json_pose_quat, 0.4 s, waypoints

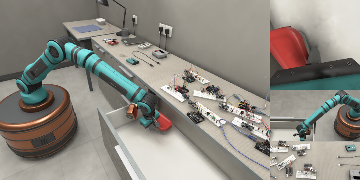R 1058 -160 27, 11 16 -98, -59 -79 -19, 0. Camera 1127 -807 756, -21 79 -57, 97 25 0
{"arm": {"position": [1.058, -0.160, 0.027], "rotation": [0.094, -0.945, 0.312, -0.026], "gripper": 0.000}}

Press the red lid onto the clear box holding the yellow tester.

{"arm": {"position": [1.047, -0.183, 0.099], "rotation": [0.063, -0.948, 0.313, -0.017]}}
